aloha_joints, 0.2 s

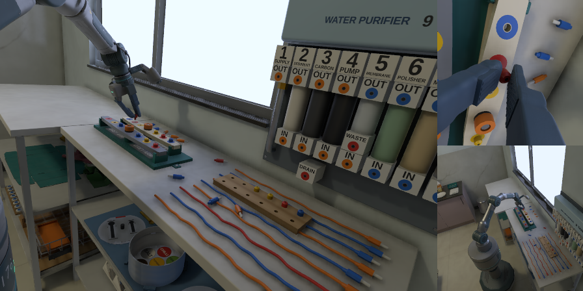R joints -54 47 72 -21 45 141, 521 568 926, 38 8 -92, 89 26 38, 12. Torso joints 134. Base. Camera 292 -493 1197, 50 80 -33, 87 -48 15
[-0.942, 0.827, 1.253, -0.369, 0.791, 2.456, 0.13, 0.134, 0.000, 0.000, 0.000]

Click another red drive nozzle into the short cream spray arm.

[-0.946, 0.835, 1.247, -0.362, 0.781, 2.451, 0.09, 0.134, 0.000, 0.000, 0.000]
